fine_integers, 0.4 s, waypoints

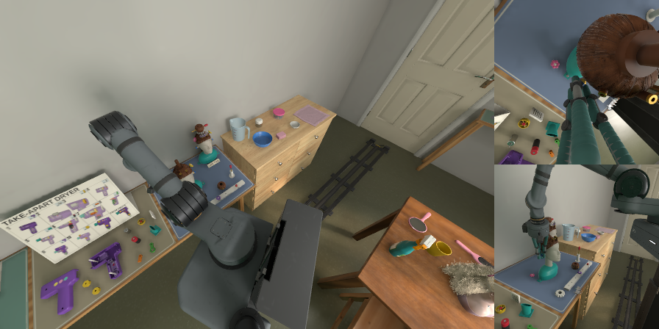R 552 -187 163, -2 -24 -97, -49 -85 22, 17. Base. Camera -30 102 977, 24 -57 -79, -92 -39 0
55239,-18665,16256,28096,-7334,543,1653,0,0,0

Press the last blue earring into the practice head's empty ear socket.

55157,-18682,16153,28086,-7310,457,1459,-3,-7,-6
